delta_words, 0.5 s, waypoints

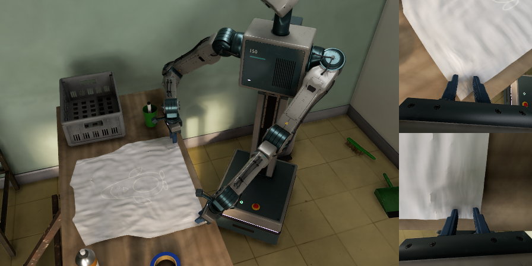R -127 1285 1354, 0 100 0, -39 0 92, 30. L 6 1282 881, -47 86 19, 37 0 93, 29. Camera 1298, 0 68 74, 100 0 0

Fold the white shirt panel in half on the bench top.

R right 1 down 3 near 5 tipaway 0 close 7 L left 1 down 6 away 4 tipaway 0 close 6
